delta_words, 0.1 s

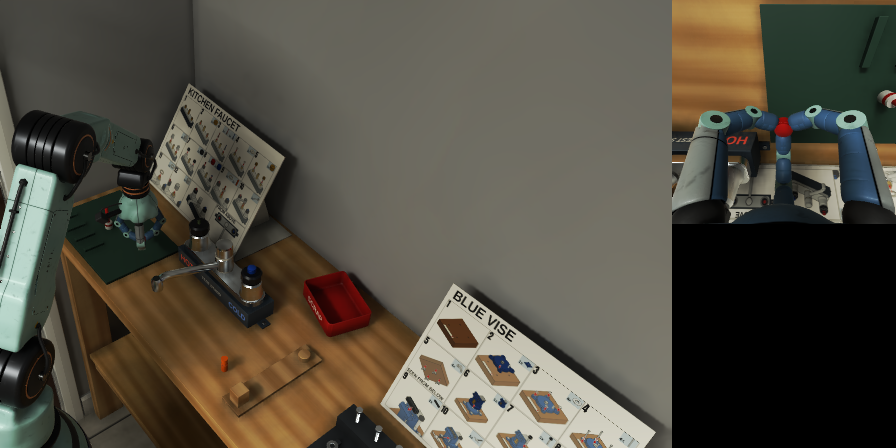R -353 1065 1172, 0 100 0, -23 0 97, 13, tips 0 -15 132, 13 6 131, -12 6 131. Base. Camera 1125, 7 63 77, 99 -11 0

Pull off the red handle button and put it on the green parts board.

R left 2 down 27 tipaway 0 close 12t500507496i490494493m511494492 B500500500
